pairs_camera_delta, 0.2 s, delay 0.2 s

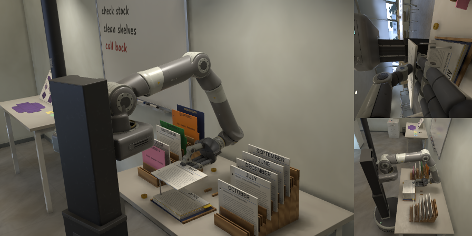R 38 201 1801, -78 46 -43, 29 86 42, 0, tips 0 -11 175, 30 11 189, 0 10 189, -30 11 189. Base. Camera 861, -6 -96 -28

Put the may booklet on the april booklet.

position x=+1 y=+21 z=+7 rotation rx=-1.2 ry=-0.4 rz=+1.5 grip=+1 thumb thumb_x=+0 thumb_y=+11 thumb_z=-5 index index_x=+0 index_y=-4 index_z=-1 middle middle_x=+0 middle_y=-8 middle_z=-2 ring ring_x=+0 ring_y=-5 ring_z=-1 | base forward=+0 left=+0 turn_left=+0.0
